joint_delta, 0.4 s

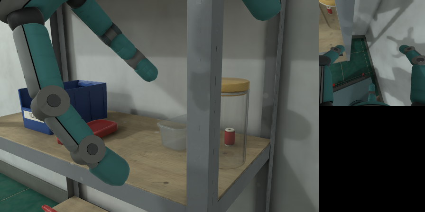R joints -6 -27 56 137 -118 36 -111, 394 -74 233, 52 -47 -71, -64 -77 3, 173, tips 0 -96 180, 83 48 180, -83 48 180. Camera 184 -218 265, 79 57 -23, 58 -81 -2

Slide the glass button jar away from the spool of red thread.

R363610545371526556554482t500511501i490494502m510494502
